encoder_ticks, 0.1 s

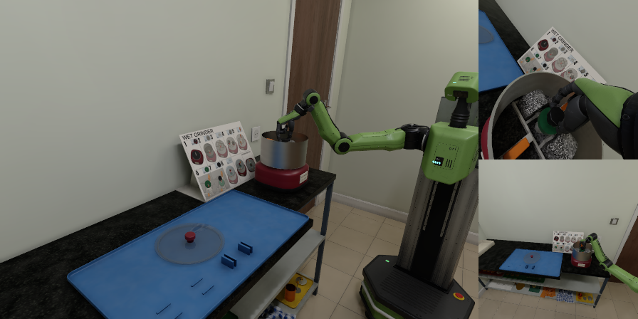R joints 75 40 69 -111 16, 570 -542 225, 0 0 -100, 63 -78 0, 11, tips -1 28 125, 31 64 125, 6 44 70, -10 41 62. Torso joints 518. Base. Camera 1605 288 569, -64 -70 -33, -75 66 3
2900,2499,2830,784,2226,11,-1,28,125,31,64,125,6,44,70,-10,41,62,518,0,0,2048

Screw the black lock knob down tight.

2900,2499,2832,783,2227,0,13,38,122,22,55,121,6,44,69,-10,41,62,518,0,0,2048
